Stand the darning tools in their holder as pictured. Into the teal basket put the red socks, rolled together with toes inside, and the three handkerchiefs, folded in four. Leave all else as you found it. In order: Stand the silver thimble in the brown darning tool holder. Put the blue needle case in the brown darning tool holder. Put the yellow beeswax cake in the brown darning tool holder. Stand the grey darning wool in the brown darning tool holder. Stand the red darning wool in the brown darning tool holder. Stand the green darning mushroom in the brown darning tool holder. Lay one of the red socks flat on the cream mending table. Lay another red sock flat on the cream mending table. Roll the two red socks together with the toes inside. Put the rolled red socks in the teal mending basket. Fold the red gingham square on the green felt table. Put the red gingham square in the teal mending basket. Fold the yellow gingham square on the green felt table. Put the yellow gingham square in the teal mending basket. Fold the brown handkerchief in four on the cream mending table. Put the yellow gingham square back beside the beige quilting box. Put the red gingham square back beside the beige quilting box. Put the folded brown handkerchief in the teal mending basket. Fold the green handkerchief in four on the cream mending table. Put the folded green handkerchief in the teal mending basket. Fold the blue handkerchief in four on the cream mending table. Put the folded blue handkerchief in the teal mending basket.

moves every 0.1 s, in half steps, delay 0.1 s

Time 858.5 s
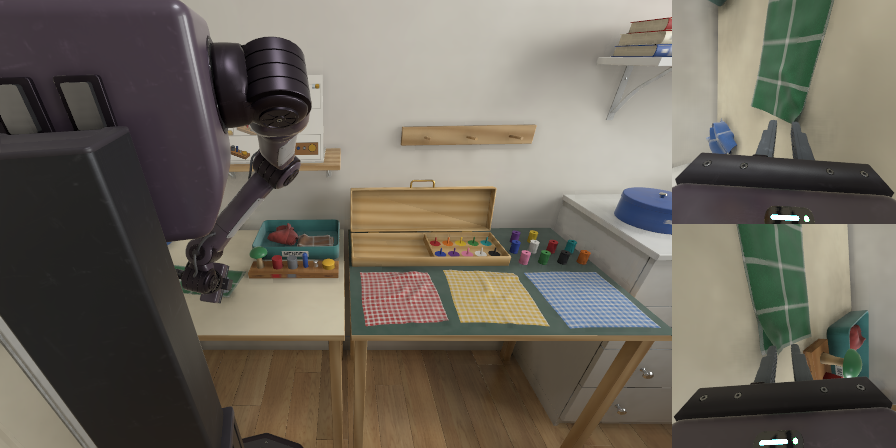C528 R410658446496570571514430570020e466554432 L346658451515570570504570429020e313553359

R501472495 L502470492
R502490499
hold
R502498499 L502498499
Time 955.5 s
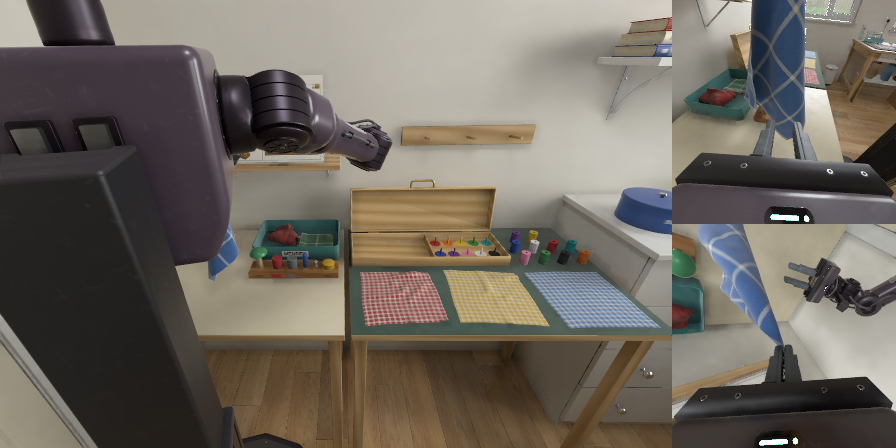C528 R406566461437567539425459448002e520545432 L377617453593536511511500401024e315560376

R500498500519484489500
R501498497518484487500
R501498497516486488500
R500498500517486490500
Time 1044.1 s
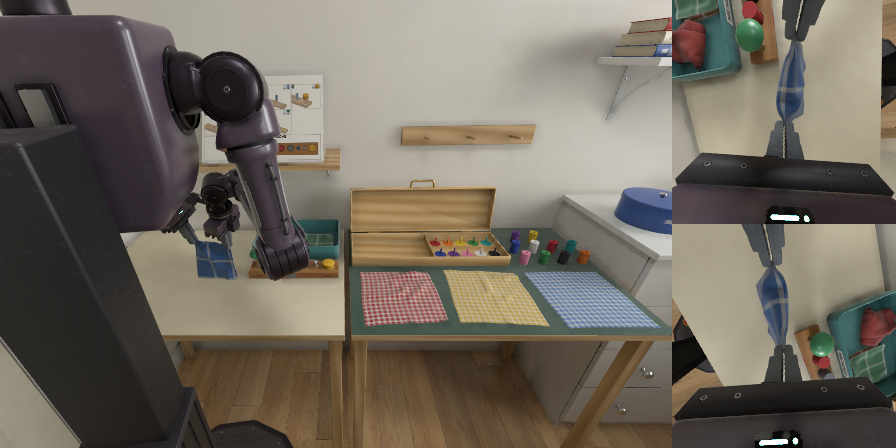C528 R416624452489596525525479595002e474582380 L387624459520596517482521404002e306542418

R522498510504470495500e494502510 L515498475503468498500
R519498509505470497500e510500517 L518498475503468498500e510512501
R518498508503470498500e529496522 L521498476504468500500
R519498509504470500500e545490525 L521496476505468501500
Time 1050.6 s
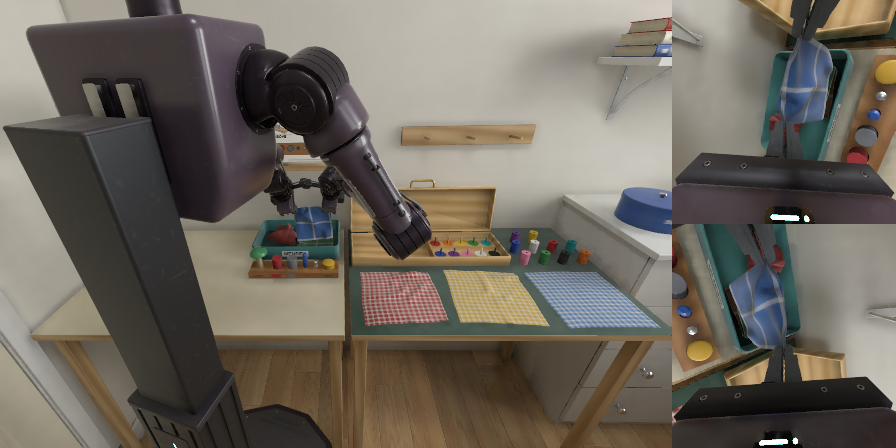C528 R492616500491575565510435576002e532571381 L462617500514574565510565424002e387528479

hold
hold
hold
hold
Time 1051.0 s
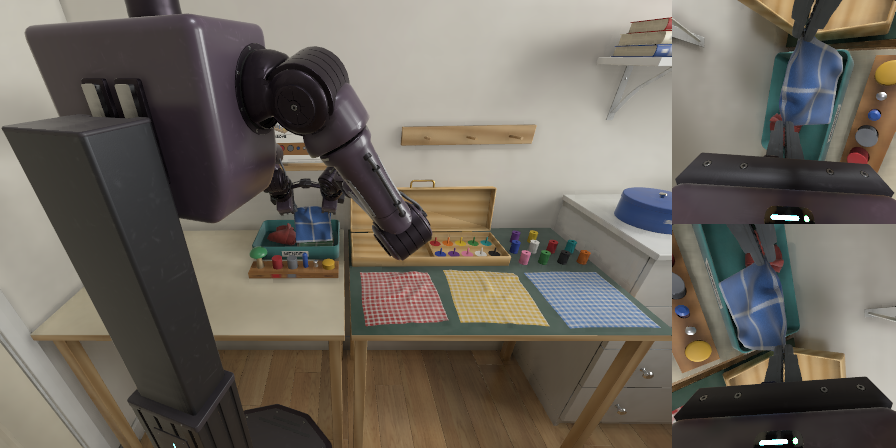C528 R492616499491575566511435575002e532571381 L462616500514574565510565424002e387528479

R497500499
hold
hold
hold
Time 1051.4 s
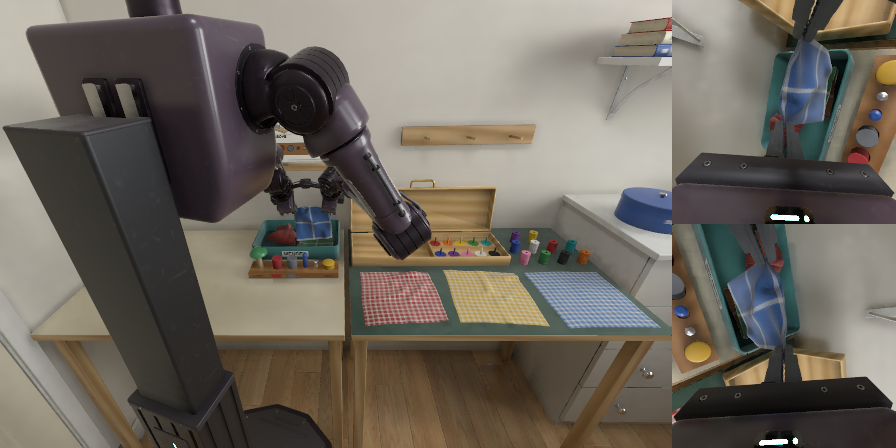C528 R492616500491575566511435575002e532571381 L462617500514574565510564424002e387528479

hold
hold
Le476530491
L500498496e454560481
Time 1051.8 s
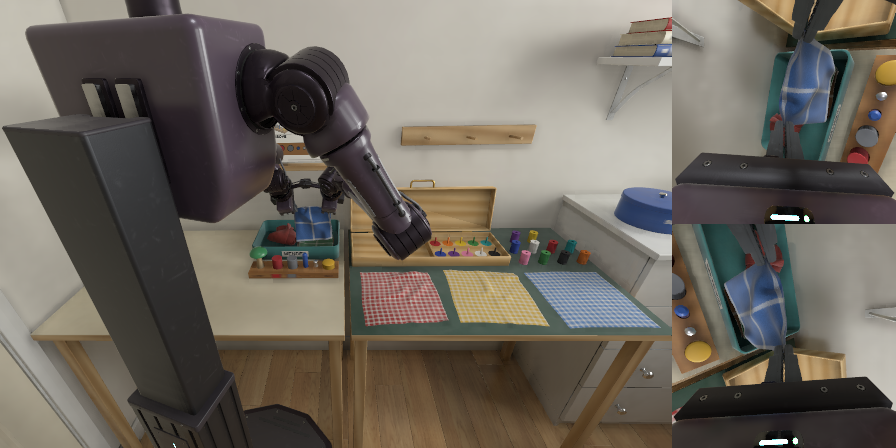C528 R492616499491575566511435575002e532571381 L462617500514574565510564424002e387528479

Le449568472
Le454562469
L497500499e458554469
R499498498 Le463548469
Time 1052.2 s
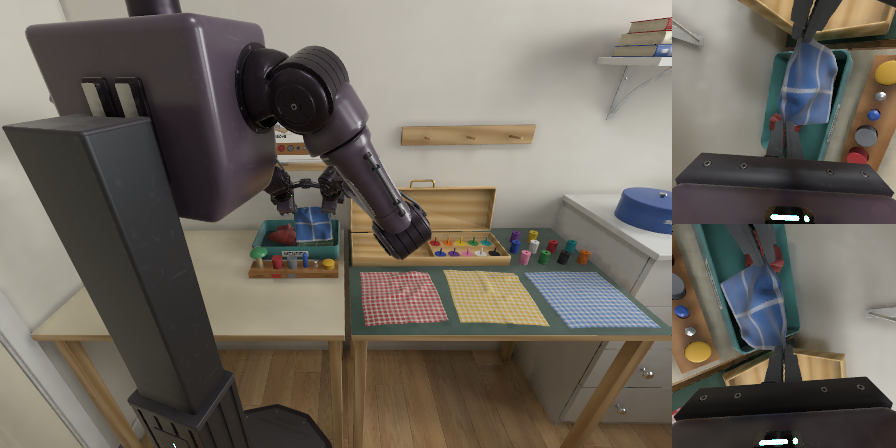C528 R492616499491575566511435575002e532571381 L462617500514575565510564424002e377542474

Le467542468
Le472536468
Le476532470
Le481530472
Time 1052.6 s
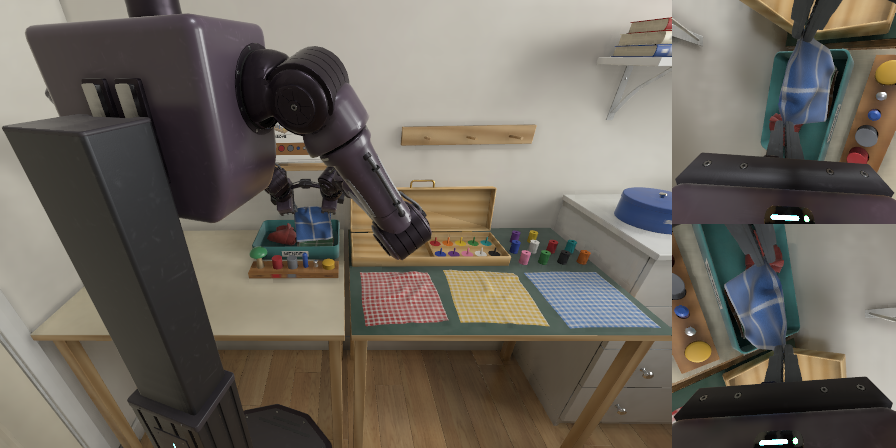C528 R492616499491575566511435575002e532571381 L462617500514575565510564424002e369552466

Le484528472
Le488524472
Le491524473
Le496524474
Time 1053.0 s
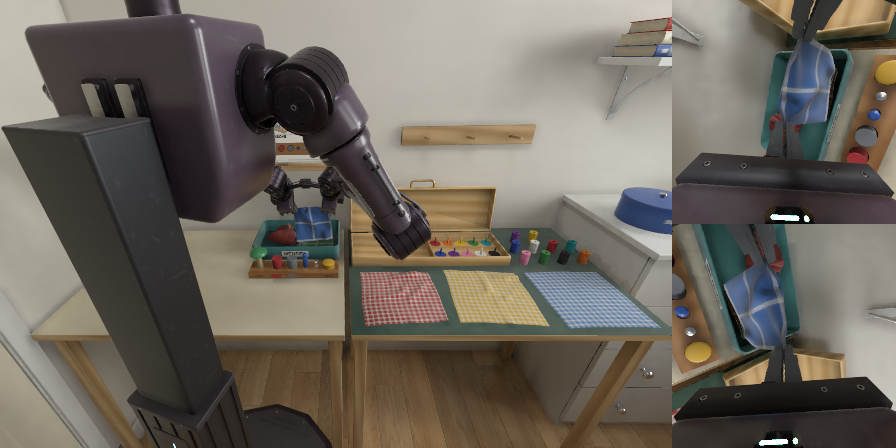C528 R492616499491575566511435575002e532571381 L462617500514575565510564424002e365559459

Le500526472
Le504526472
L499498498e508526470
Le511528468
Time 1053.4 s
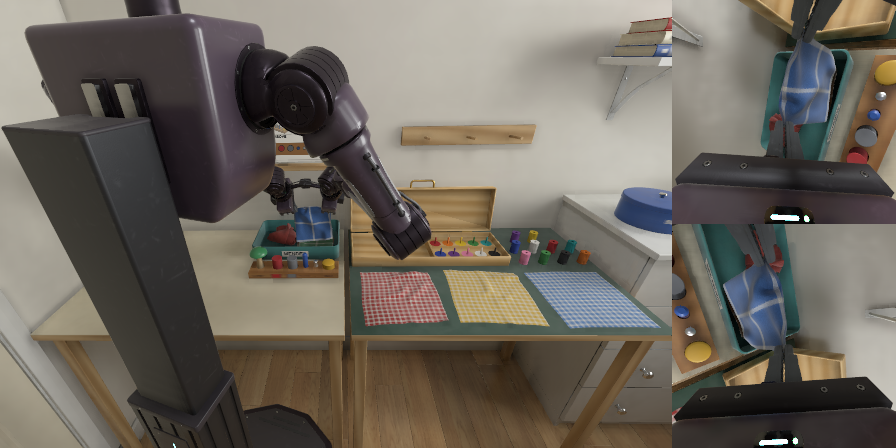C528 R492616499491575566511435575002e532571381 L462617500514575565510564424002e365564453

Le516528468
Le514522476
L499498498
hold
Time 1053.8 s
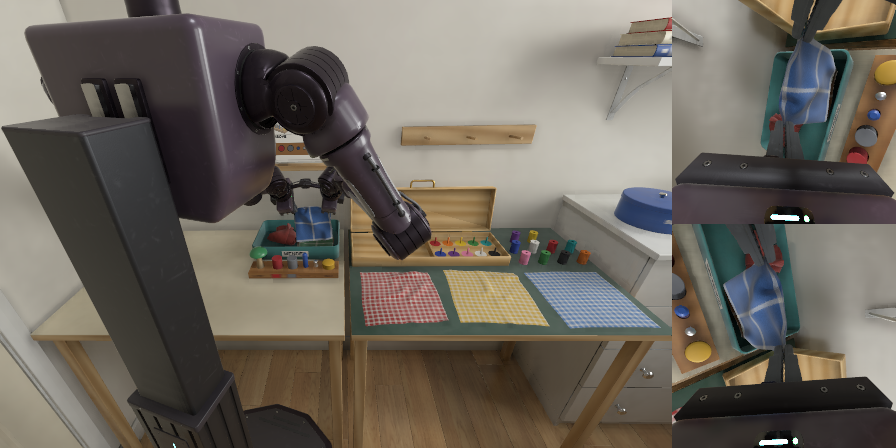C528 R492616499491575566511435575002e531571381 L462617500514575565510564424002e367570446

hold
hold
hold
hold
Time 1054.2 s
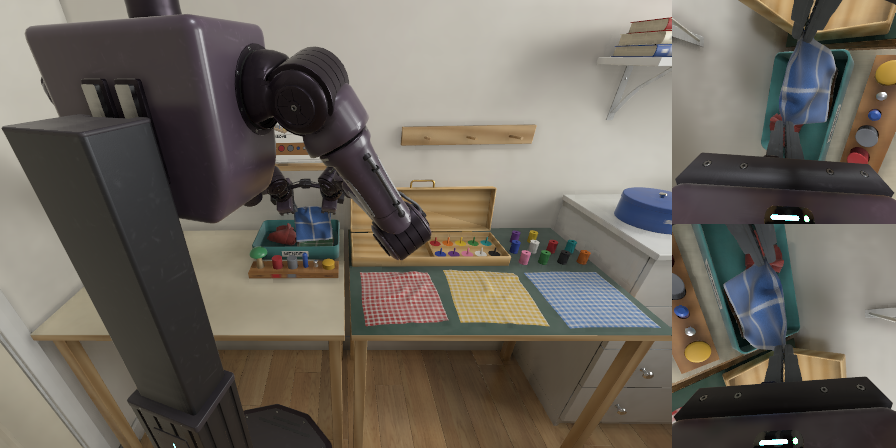C528 R492616500491575566511435575002e531571381 L462617500514574565510564424002e367570446

hold
hold
R499516531509500499500 L499514531509498499500
R500532563516502500500 L500532563516498500500
R501538576516502500500 L500540574516498500500
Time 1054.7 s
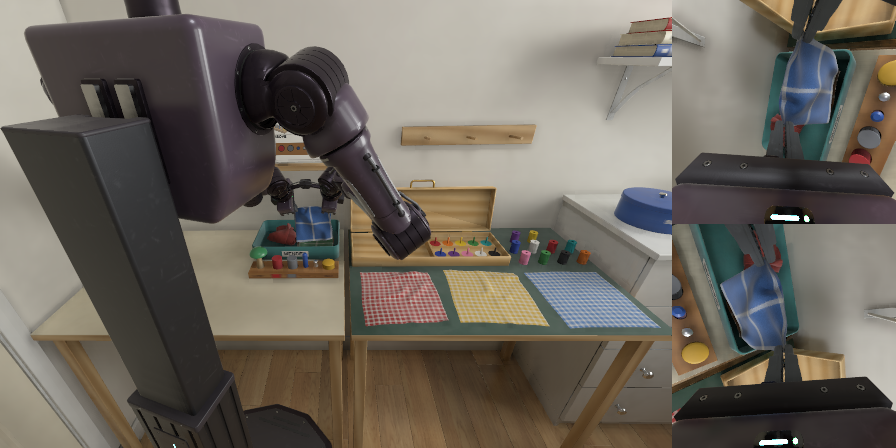C528 R492618502491573567511433574002e531571382 L462618502514573567510566426002e368569447

R502536573516502500500 L500538572513498499500
R501530564515502498500 L500530563513498499500
R499524554513502499500 L499522554513498499500
R499516549512502500500 L499516549511498498500
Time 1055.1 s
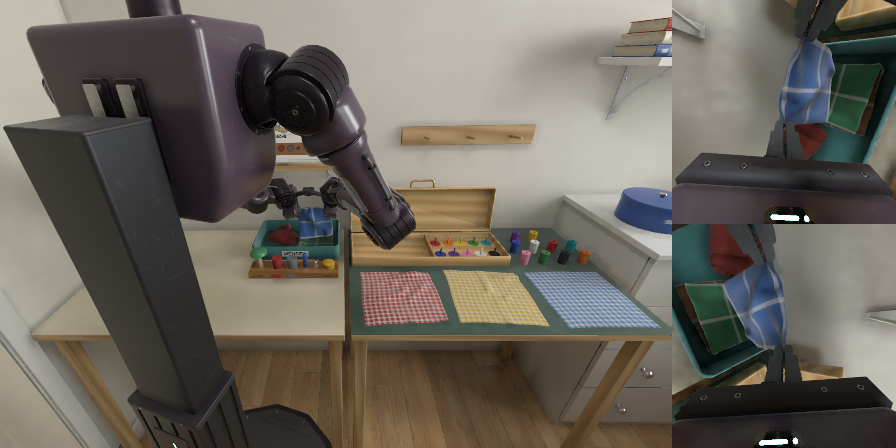C528 R492626518492565575511426566002e526572392 L462626519513565575512574434002e373569449

R501510548510502501500 L500510547509498499500
R501506548509502499500 L500506547507498500500
R501504548508502498500 L502504547507500500500
R499500545507500500500 L500502547506500499500
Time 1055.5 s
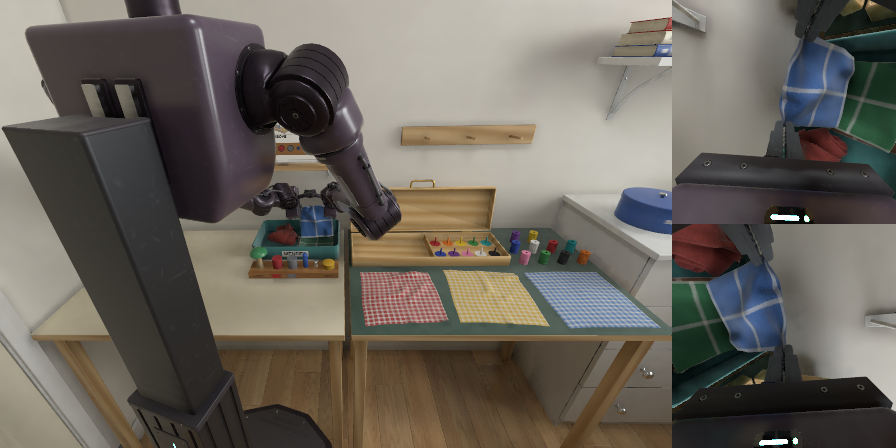C528 R493629529493560580512421560002e520572401 L462629530512559580513579439002e379569451

R500498539507500500500 L499500538506498499500
R501498521 L499498522
hold
R500496496
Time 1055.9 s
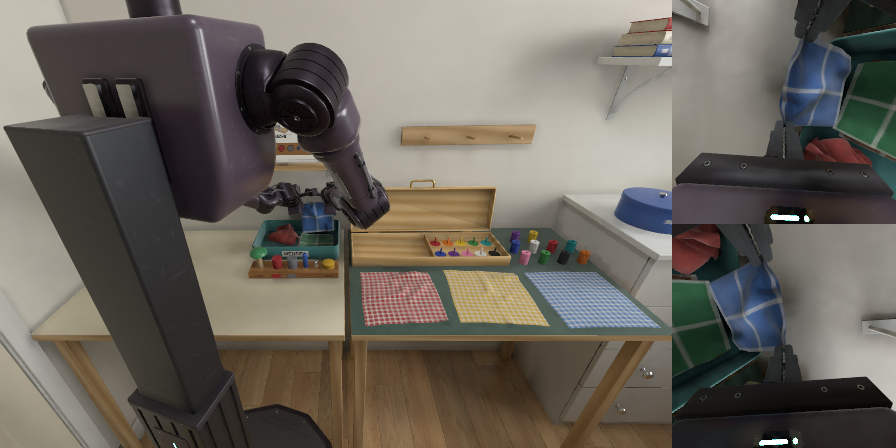C528 R493630538493556583512418556002e516570408 L462630539511556582514581443002e383568452

hold
hold
R500498500
hold
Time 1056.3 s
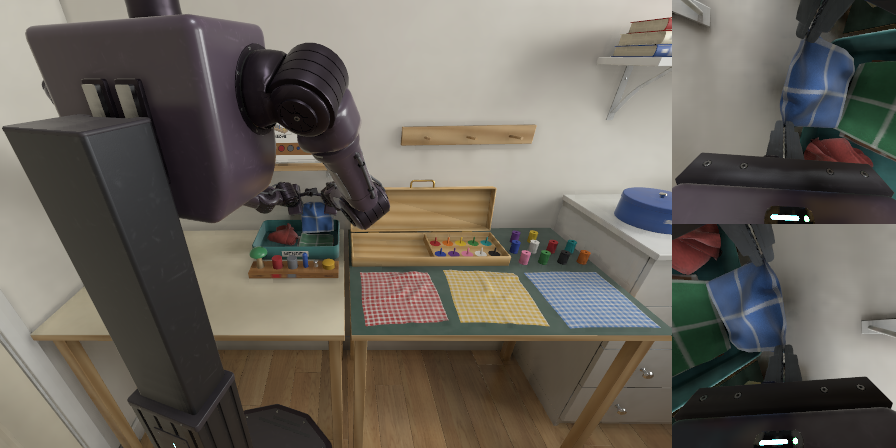C528 R493630538493556583512418556002e516570408 L462630538511556582513581443002e383568452

hold
hold
hold
hold
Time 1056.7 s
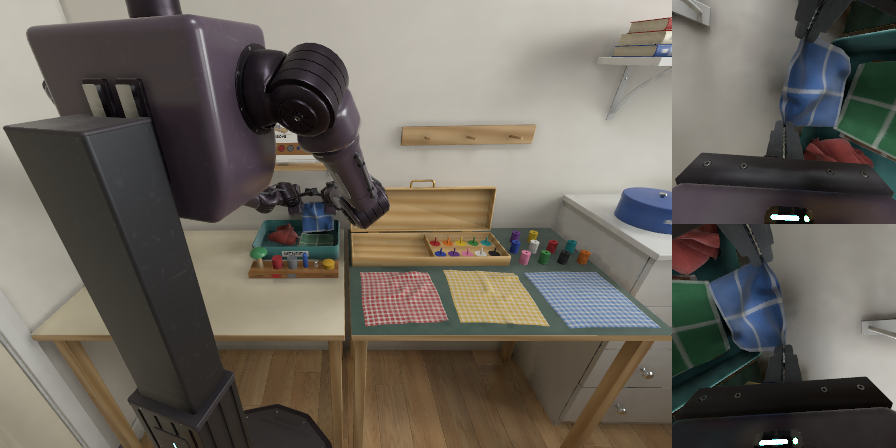C528 R493630538493556583512418556002e516570408 L462630538511556582514581443002e383568452

hold
hold
hold
hold
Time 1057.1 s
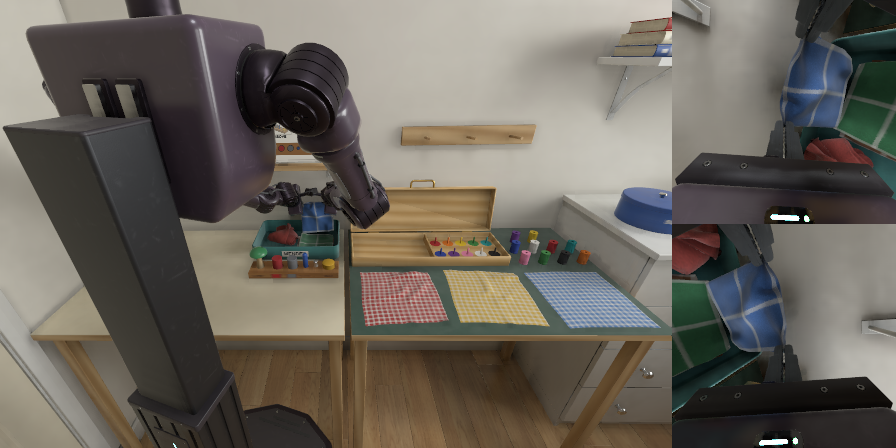C528 R493630538493556583512418556002e516570408 L462630538511556582513581443002e383568452

hold
hold
hold
hold
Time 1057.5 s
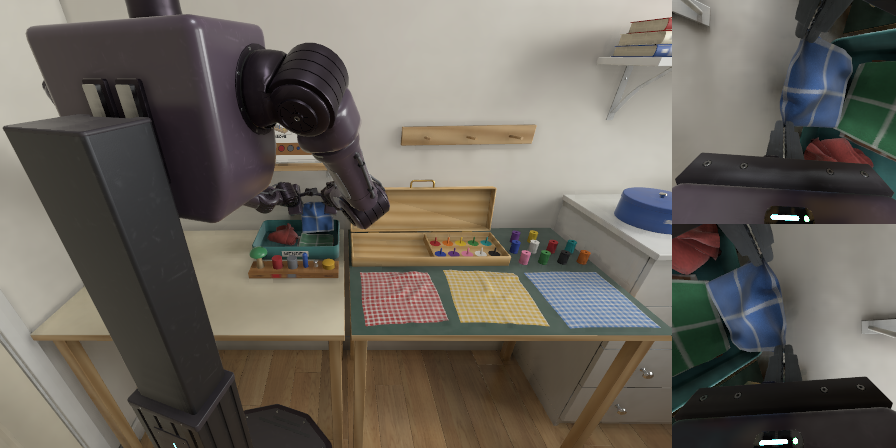C528 R493630538493556583512418556002e516570408 L462630538511556582513581443002e383568452

hold
hold
hold
R499502494496500500500 L499500494497502499500
R500508488491500501500 L498500489491502501500
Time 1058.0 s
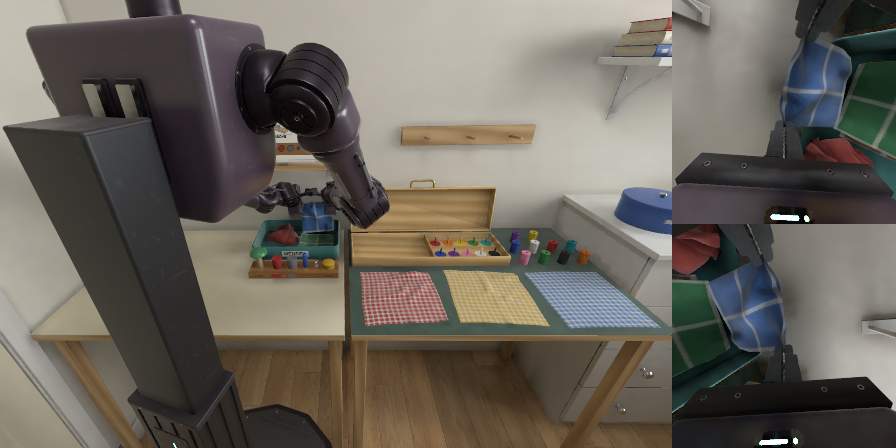C528 R493630538493556583512418556002e516570408 L462630538511556582513581443002e383568452

R500510481488498500500 L499502482488502500500
R500512472486498499500 L500504472487502501500
R499516466484498500500 L498508464484502500500
R497516460484498500500 L498512462484504500500
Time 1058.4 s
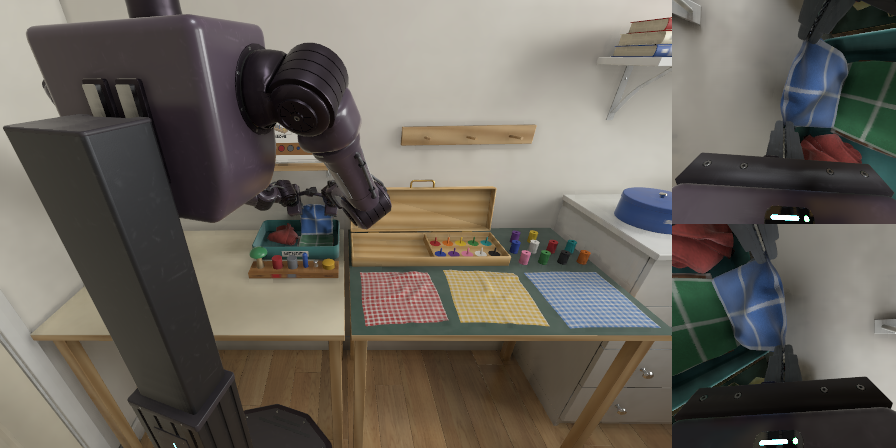C528 R493632535493563577512424564002e517570407 L462631535512563577512576436002e381569451

R499520454484498500500 L498520457484504500500
R499522454487498501500 L499524454487502501500
R499512470 L499516470
R500504488497500499500 L501504490
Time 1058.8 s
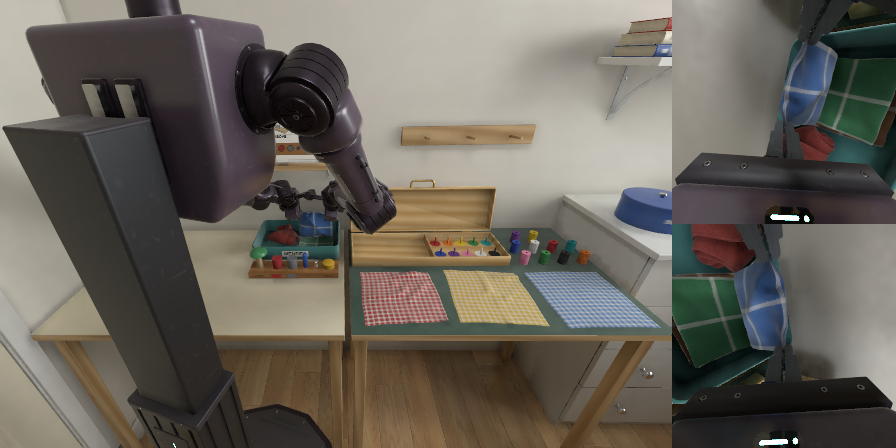C528 R492637526491571569511431572002e519571404 L462635526514571569511568427002e378571447

L501498497499500498500
hold
hold
hold
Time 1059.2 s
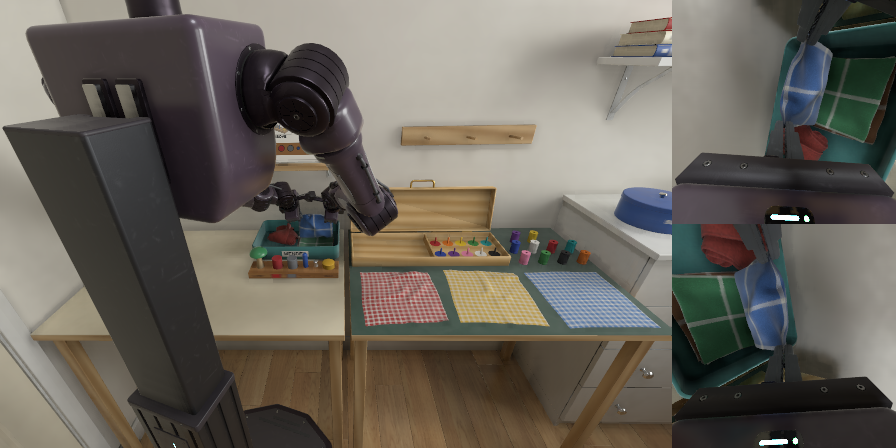C528 R492638525491572568511432573002e519571403 L462636525514572568511567427002e378572447

hold
R502496496
R502496496
hold
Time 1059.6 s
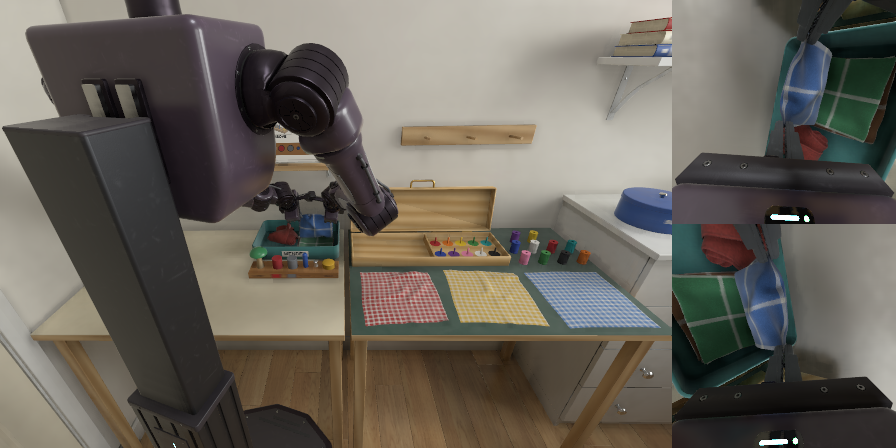C528 R493637524492572569511432573002e520571403 L462636525514572568511567427002e377572447

hold
hold
R499486503507500500500 L499486503507500500500
R499476510513502499500 L501476509514498501500
R499472514516502500500 L499474514516498500500
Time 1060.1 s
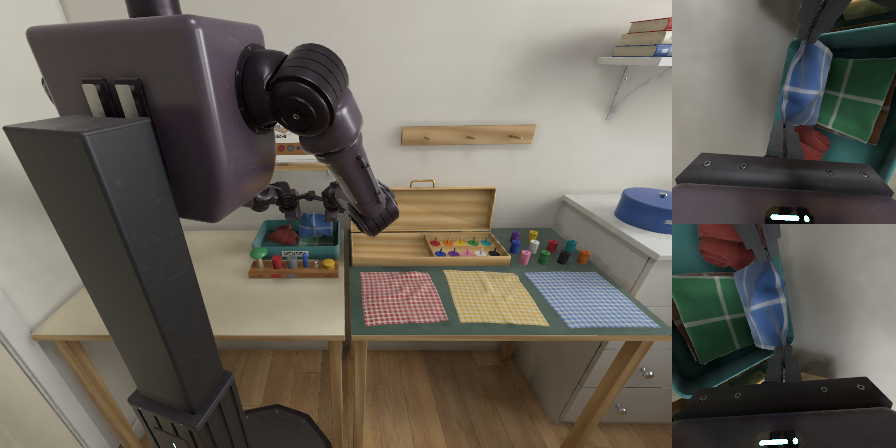C528 R493635525492570571511430570002e520571402 L462634526514570571511570429002e377571447

R500470519516502500500 L499476522516498500500
R502472527516502500500 L497482527516496500500
R500478532516502500500 L500484532516496500500
R500486535514502501500 L500492535513498499500
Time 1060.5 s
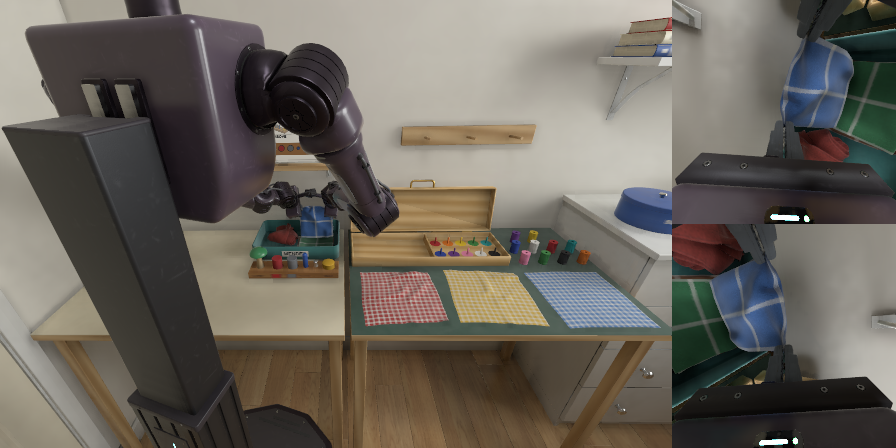C528 R493630530493561579512422562002e520571402 L462630531512561579513578438002e379569450

R498494536512502500500 L500496535511498498500
R499498531509502499500 L499500531507498500500
R498498524 L500498523
R500498512502500499500 L500498512503500501500
